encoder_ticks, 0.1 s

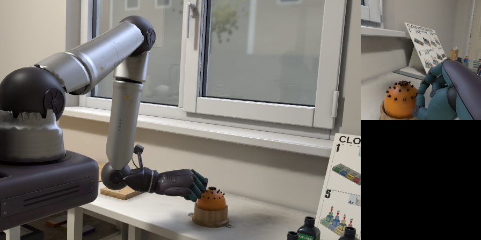R joints -7 65 3 120 55 -85 40, 518 -91 85, 74 -26 -62, 14 -84 52, 0, tips 18 37 106, 19 52 108, 7 45 65, -10 42 58, -21 41 53. Torso joints 694. Base. Camera -366 -612 410, 82 56 -12, 56 -82 5
1970,2792,2085,3417,2673,1079,2498,0,18,37,106,19,52,108,7,45,65,-10,42,58,-21,41,53,694,0,0,2048

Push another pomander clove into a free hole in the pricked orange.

1972,2795,2083,3411,2669,1083,2497,0,19,41,105,20,48,105,7,45,64,-10,42,58,-21,41,53,694,0,0,2048
